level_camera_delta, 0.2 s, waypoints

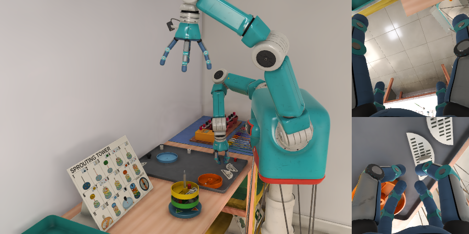R 228 832 1763, 9 99 7, 69 -1 -72, 22, tips 0 -18 123, 18 0 123, 0 18 123, -17 0 123. L 27 200 1134, -9 100 1, 8 0 100, 126, tips 0 73 123, 73 0 123, 0 -73 123, -73 0 123. Base. Camera 916, -1 31 95, 100 2 0

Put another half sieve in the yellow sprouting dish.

R524510536497484496500t500500500i500500500m500500500r499500500 L501500500 B500500500
